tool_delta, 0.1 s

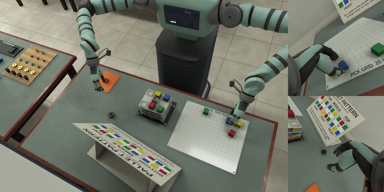R -303 859 659, 14 99 -2, -12 0 -99, 38, tips 12 13 105, 18 64 105, 3 64 105. L 317 961 491, -19 98 6, 32 0 95, 38, tips 12 -14 104, 18 -64 105, 3 -65 105. Base. Camera 1008, -9 83 56, 99 11 0

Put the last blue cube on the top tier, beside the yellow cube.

R500500500500500500501t500500500i500500500 L502500500500500500501t500501500m500500500 B500500500
